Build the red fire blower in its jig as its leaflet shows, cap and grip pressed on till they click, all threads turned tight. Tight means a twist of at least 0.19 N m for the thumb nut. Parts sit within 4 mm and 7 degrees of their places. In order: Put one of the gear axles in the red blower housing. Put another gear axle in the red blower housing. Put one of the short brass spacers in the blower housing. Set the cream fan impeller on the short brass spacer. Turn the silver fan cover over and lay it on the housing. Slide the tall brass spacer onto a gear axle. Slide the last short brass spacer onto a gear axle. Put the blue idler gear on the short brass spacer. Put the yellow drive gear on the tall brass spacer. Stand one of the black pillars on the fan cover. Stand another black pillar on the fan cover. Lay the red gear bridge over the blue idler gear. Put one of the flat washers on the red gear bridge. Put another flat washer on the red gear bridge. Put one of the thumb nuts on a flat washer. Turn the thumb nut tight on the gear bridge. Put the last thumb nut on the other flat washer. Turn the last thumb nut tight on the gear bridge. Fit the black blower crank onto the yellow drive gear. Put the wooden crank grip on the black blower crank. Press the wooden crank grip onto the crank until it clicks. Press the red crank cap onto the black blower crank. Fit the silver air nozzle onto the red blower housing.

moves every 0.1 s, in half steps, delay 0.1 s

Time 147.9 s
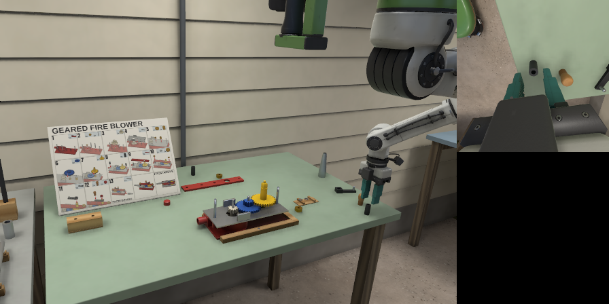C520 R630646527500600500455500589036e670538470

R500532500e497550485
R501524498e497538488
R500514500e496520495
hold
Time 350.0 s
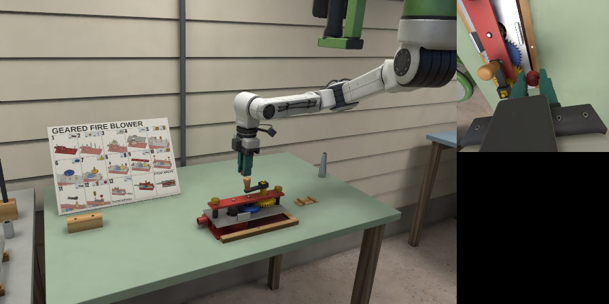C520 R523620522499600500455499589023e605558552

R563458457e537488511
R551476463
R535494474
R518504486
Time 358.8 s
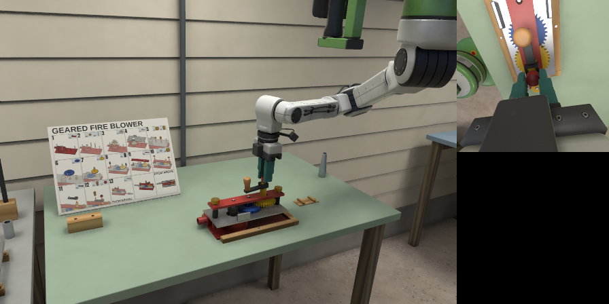C520 R536622514500600500455500589023e613562552

hold
hold
R500504500
R500506500
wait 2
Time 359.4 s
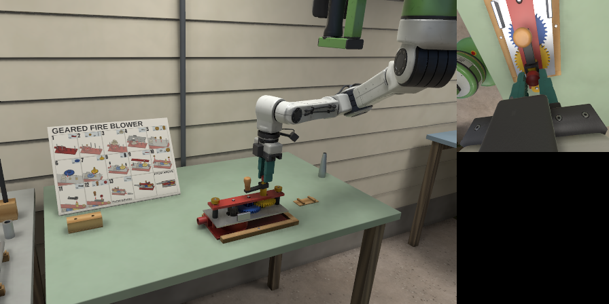C520 R536622514500600500455500589023e613562552

R503502500
R504500501
hold
R501500498
R498500496
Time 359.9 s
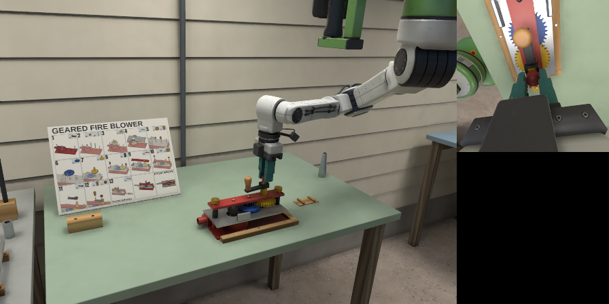C520 R537622514500600500455500589023e614562552

hold
R497500498
R497500500
R496500502
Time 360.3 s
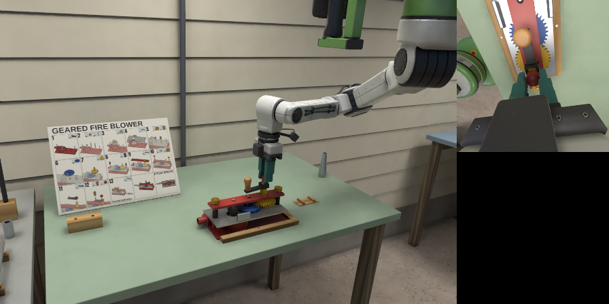C520 R536622513500600500455500589023e613562552

R498500503
R500502503
R502502504
R503502502
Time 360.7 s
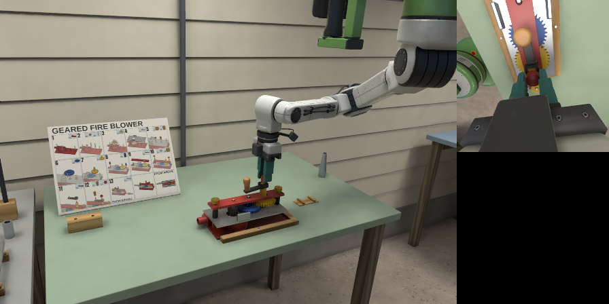C520 R536622514500600500455500589023e613562552

R504502501
R506502499
R504502498
R500504497
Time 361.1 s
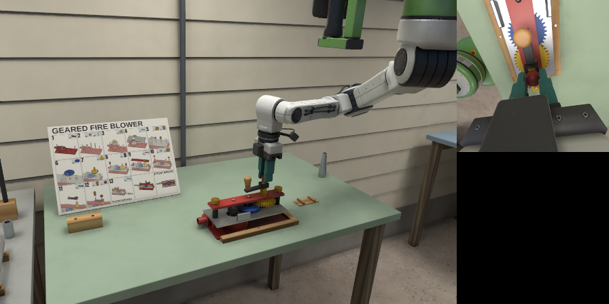C520 R537622514500600500455500589023e614562552

R497504498
hold
hold
hold
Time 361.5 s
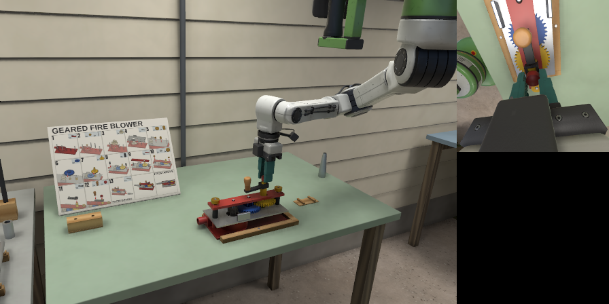C520 R536622514500600500455500589023e613562552

R500500500
R500494500
R497494498
R494496495
R495498496
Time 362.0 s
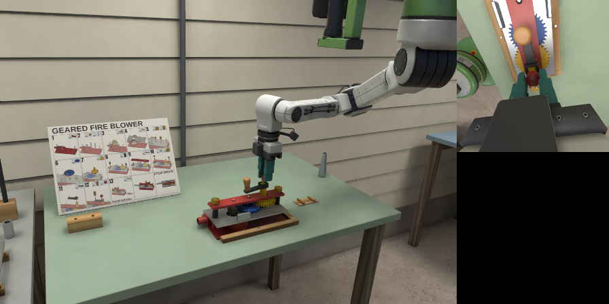C520 R536621513500600500455500589023e612562552

hold
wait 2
R500500500
R500504500
R500506500
